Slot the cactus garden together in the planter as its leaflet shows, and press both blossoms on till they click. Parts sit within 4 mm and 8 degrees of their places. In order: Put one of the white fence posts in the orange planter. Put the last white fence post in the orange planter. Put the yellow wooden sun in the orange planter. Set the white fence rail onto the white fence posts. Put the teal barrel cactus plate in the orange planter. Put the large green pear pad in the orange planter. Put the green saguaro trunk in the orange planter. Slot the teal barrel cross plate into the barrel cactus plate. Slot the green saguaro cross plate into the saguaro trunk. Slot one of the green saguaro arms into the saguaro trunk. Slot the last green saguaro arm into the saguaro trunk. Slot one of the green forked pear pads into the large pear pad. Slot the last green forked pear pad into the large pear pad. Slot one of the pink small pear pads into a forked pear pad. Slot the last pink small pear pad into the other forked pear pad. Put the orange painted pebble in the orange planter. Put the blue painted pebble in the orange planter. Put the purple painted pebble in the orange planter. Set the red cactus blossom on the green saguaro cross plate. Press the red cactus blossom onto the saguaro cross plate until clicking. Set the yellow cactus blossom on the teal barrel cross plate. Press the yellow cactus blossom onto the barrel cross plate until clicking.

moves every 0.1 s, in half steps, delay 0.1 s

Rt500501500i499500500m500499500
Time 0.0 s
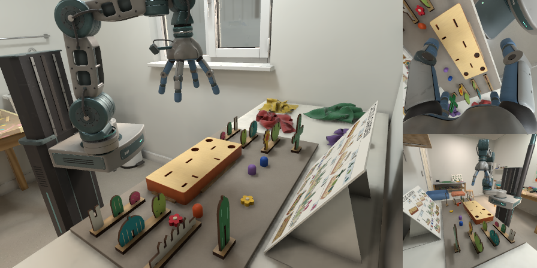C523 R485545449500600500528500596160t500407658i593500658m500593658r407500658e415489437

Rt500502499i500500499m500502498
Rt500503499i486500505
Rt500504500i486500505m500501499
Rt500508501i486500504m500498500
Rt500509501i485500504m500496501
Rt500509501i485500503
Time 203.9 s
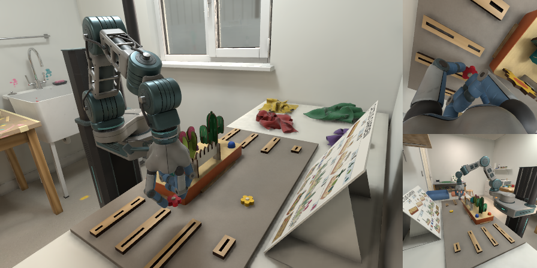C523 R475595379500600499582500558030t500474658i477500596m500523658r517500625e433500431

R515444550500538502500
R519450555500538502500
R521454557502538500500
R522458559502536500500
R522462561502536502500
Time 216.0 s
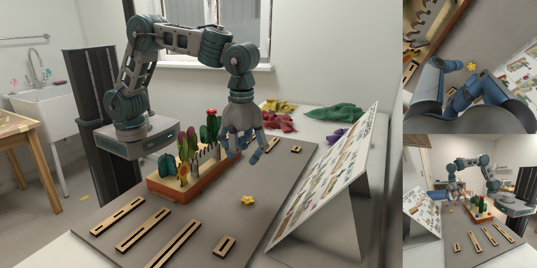C523 R522585399500600501580501440046t500467657i477500596m500532657r517500625e462501438

R514590462498490498500
R509578477e521538475
R504558491
R502532498
R500512502500498500500
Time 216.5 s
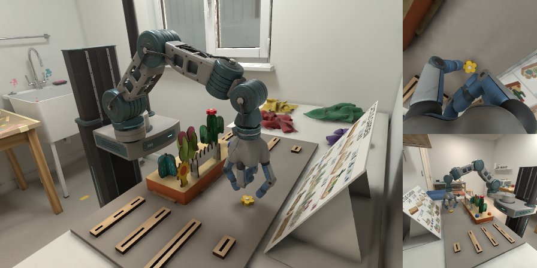C523 R524605392500600500583500445046t500467657i477500596m500533657r517500625e469511430

hold
hold
R500512502
R500526502
R498532502
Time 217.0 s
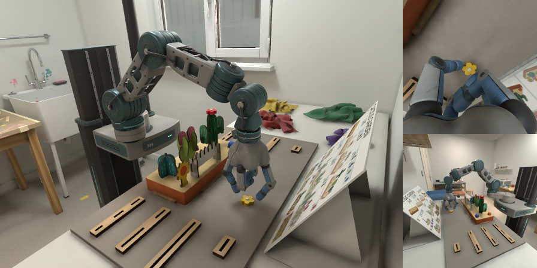C523 R524607392500600500584500445046t500467657i477500596m500533657r517500625e470512430

R498526502
R498516502
hold
R500500500
hold
Rt500508500m500493500
hold
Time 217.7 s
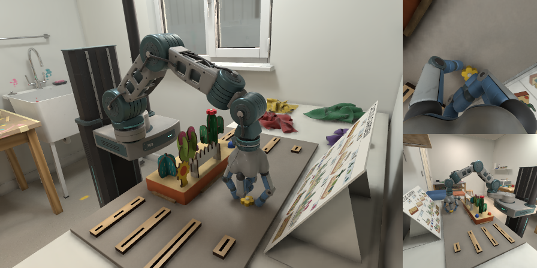C523 R524612392500600500584500445046t500467657i477500596m500533657r517500625e471514429

Rt500507500m500493500
Rm500496500
Rt500502500m500497500
Rm500495499
Rt500503499m500493498
Rt500504499m500492498
Rt500505498m500492497
Rt500506498m500491497
Rm500491496
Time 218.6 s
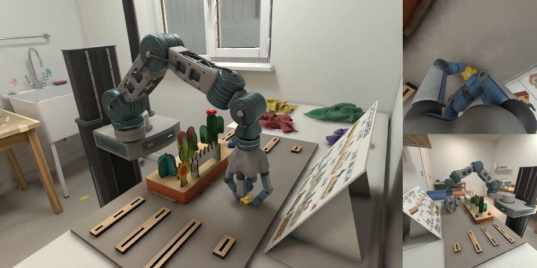C523 R524612392500600500584500445030t500475658i477500596m500525658r517500625e471514429

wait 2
R500482500
R496462501500498500500
R487436505500496500500
R474418512500492500500
R457412520500490500500
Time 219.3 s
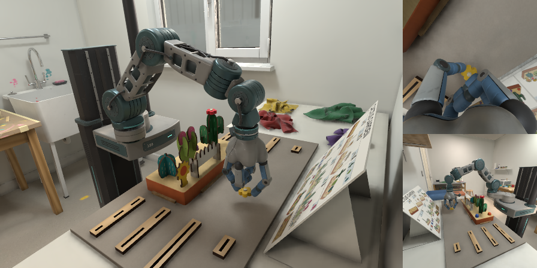C523 R522602393500600500585500447030t500475658i477500596m500524658r517500625e468510431

R441416528500488500500
R429428533500488500500
R420438537502488500500
R413448540502488502500
R409458541502488502500
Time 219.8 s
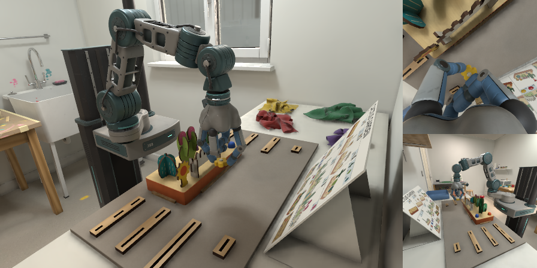C523 R505582401502600500590498457030t500475658i477500596m500524658r517500625e449497440

R407468544502488502500
R405474544502488502500
R404482545500488502500e405484540
R404492547500488502500
R409508541502490502500
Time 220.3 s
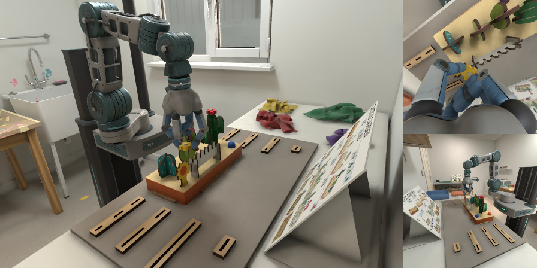C523 R480575413501600499594499467030t500475658i477500596m500524658r517500625e425490451

R426520535502492502500
R453528521
R477530509
R495520503
R500508500
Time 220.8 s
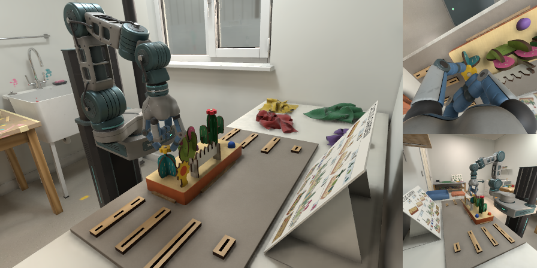C523 R466581419501600500596499471030t500475658i477500596m500524658r517500625e411489458

hold
hold
R500502500
R498504498502500502500
R498506498
R498508498
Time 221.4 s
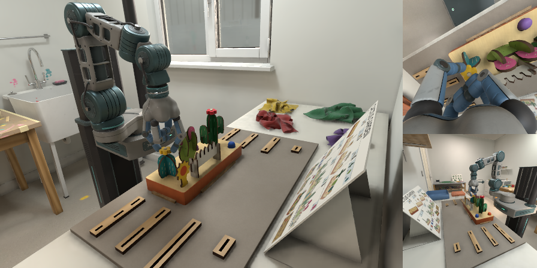C523 R466582419500600501596500471030t500475658i477500596m500524658r517500625e412489458

R500510500
R500512500
hold
hold
hold
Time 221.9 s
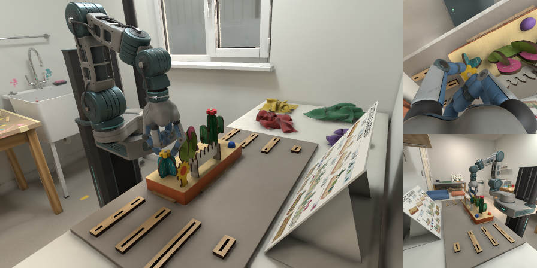C523 R466584419500600502596501471030t500475658i477500596m500524658r517500625e413489457

hold
Rt500489500m500507500
Rt500491498m500505499
Rt500492497m500505499
Rt500497499m500504500
Rt500501501m500502500
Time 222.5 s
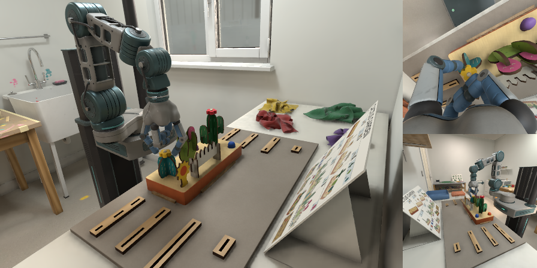C523 R466584419500600502596501471044t500466655i477500596m500530657r517500625e413489457

Rt500503502
hold
hold
hold
hold
R498486500498500500500
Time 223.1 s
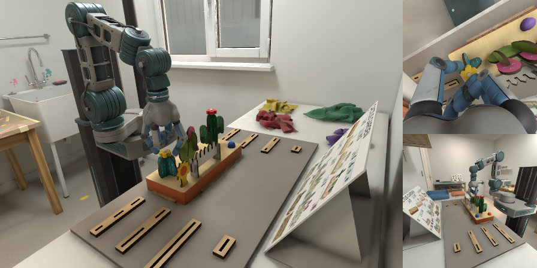C523 R466584419500600502596501471042t500469657i477500596m500531657r517500625e413489457

R494472501
R496478501498500498500
hold
hold
R500500500
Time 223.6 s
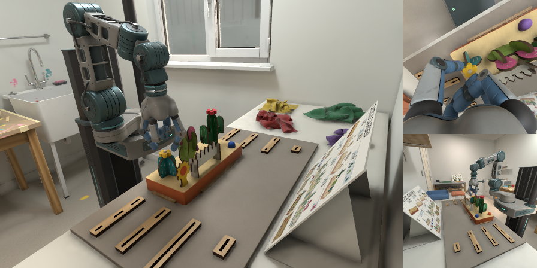C523 R465580419500600500596500471042t500469657i477500596m500531657r517500625e410489459

Rt500510501m500495501
Rt500508502
Rt500508502m500495501
Rt500509500m500494500
Rt500512498m500494500
Rt500513497m500494500
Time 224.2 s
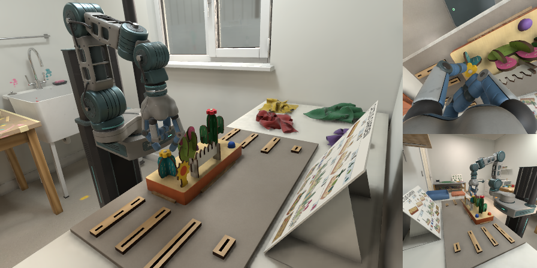C523 R465580419500600500596500471027t500479660i477500596m500525658r517500625e410489459

Rm500494500
Rm500494500
Rm500494499
Rm500493499
Rm500492498
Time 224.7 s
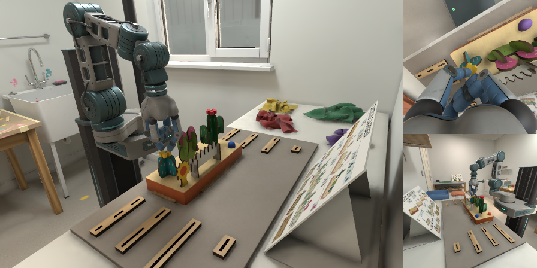C523 R465580419500600500596500471005t500492657i477500596m500516658r517500625e410489459

Rm500492497
Rm500493497
Rm500495498
R500504500
R500510500m500497499
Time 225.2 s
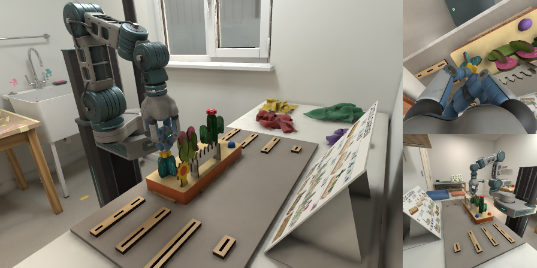C523 R465580419500600500596500471000t500492657i477500596m500508656r517500625e410489459

R500512500
R500512500
R500514500
R500516500m500496498
R502520500m500494497
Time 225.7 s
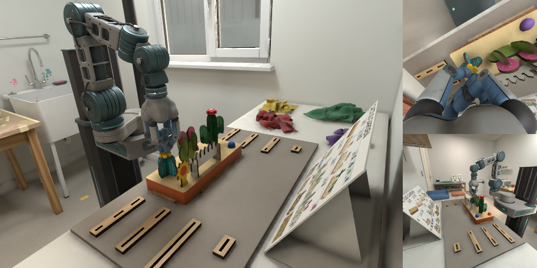C523 R465582419500600500596500471000t500492656i477500596m500508656r517500625e411489458

R502500498t500500501m500491496
R500500500t500500502m500490495
R500502500m500492496
Rt500501500m500497498
Rt500500499m500498498
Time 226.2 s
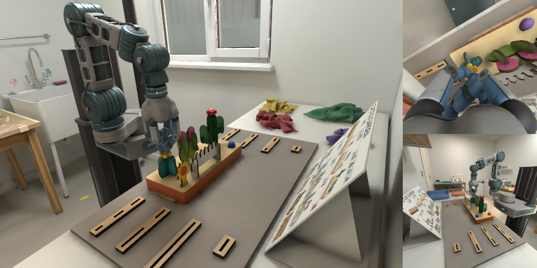C523 R465581419500600500596500471000t500492658i477500596m500507656r517500625e411489458

Rm500498499
Rt500500498
R500496500t500500499
R500490500
R500490500t500501500
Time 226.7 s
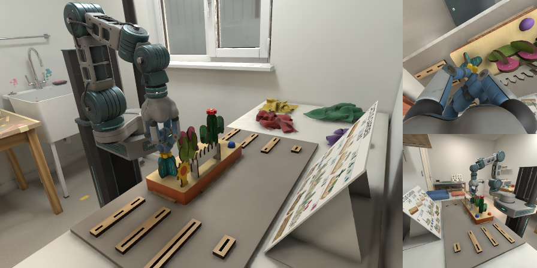C523 R465581419500600500596500471000t500491656i477500596m500507656r517500625e411489458

hold
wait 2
Rt500492499m500506500
hold
Rt500492499
Rt500491499m500506500
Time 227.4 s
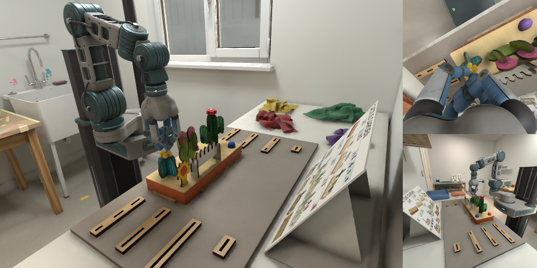C523 R465580419500600500596500471006t500485656i477500596m500510656r517500625e411489459

Rt500489500m500506500
Rt500488501m500506500
Rt500485502m500506499
Rt500485501m500506499
Rt500485501m500506500
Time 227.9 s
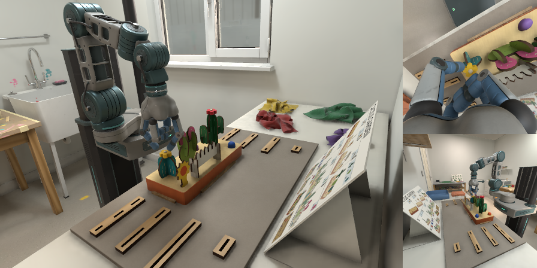C523 R465580419500600500596500471030t500469656i477500596m500518656r517500625e411489459

Rt500484500m500508501
Rm500509501
Rm500509501
R500496500t500507500i511500528m500516502r486500514
R500478500t500496501i558500559m500525502r438500532
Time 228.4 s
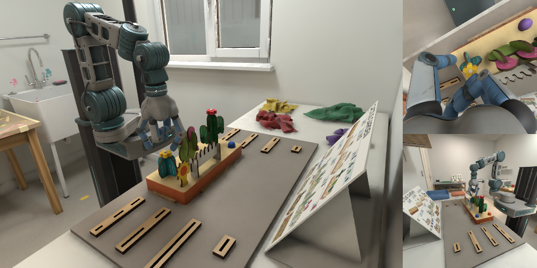C523 R465580419500600500596500471061t500449657i477500596m500529656r517500625e411489459

R498454500t500491500i581500560m500527501r429500529
R495428503i576500548r445500515
R490412509r468500503
R474410520i520500502
R460416530
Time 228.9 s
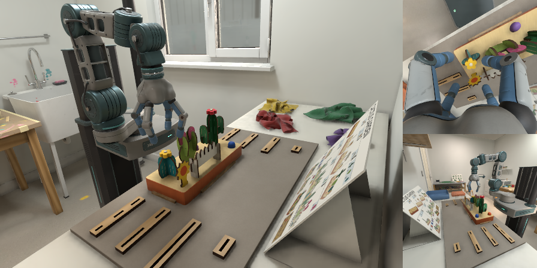C523 R464566420501600500596499471098t500441657i552500657m500558658r447500657e406489462

R459430528
R470450521
R486474509
hold
hold
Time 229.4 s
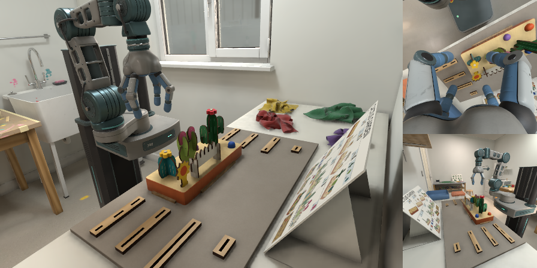C523 R456550426501600500596499471099t500441657i559500658m500559657r441500657e398491468

hold
hold
hold
hold
hold
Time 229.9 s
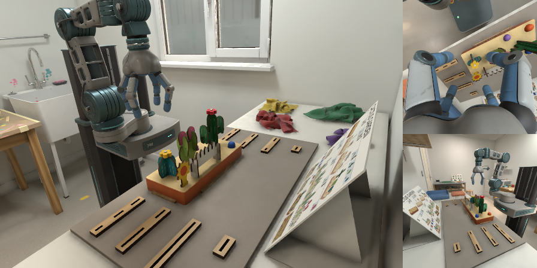C523 R456550426500600500596500471099t500441657i559500658m500559657r441500657e398491468

hold
hold
hold
hold
hold
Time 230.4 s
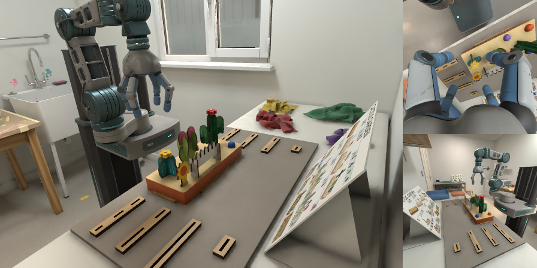C523 R456550426500600500596500471099t500441657i559500658m500559657r441500657e398491468

done
